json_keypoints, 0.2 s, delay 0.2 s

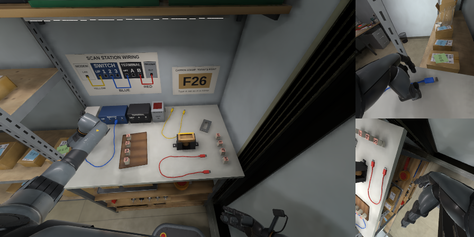R 226 -168 63, 23 94 -26, 33 -32 -89, 96, tips 17 -13 122, 29 106 123, 6 107 125, -18 107 121. L 493 604 35, 26 22 -94, 75 -66 5, 15, tips 17 -25 108, 26 -68 109, 6 -44 75, -13 -40 67. Base. Head 6 48. Camera 129 9 708, 67 7 -74, 10 -99 0
{"right": {"points": [199.4, -281.0, 93.7, 207.6, -149.6, 114.1, 245.3, -187.2, 11.0], "thumb": [16.8, -12.7, 121.9], "index": [29.1, 106.0, 123.5], "middle": [5.6, 107.0, 124.6], "ring": [-18.0, 106.8, 121.1]}, "left": {"points": [461.1, 576.9, 147.5, 505.6, 592.0, 35.7, 479.5, 615.2, 34.0], "thumb": [17.1, -24.6, 107.7], "index": [25.9, -68.4, 109.0], "middle": [5.6, -43.8, 75.0], "ring": [-13.1, -40.3, 66.9]}, "base": [0.0, 0.0, 0.000], "head": [0.103, 0.830]}

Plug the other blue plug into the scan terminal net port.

{"right": {"points": [199.1, -281.5, 93.8, 207.3, -150.1, 114.3, 245.0, -187.6, 11.2]}, "left": {"points": [464.2, 579.0, 145.8, 507.8, 593.5, 33.5, 481.4, 617.1, 31.9], "thumb": [17.2, -24.1, 107.7], "index": [25.8, -68.4, 108.9], "middle": [5.6, -44.1, 74.6], "ring": [-13.1, -40.3, 67.2]}}
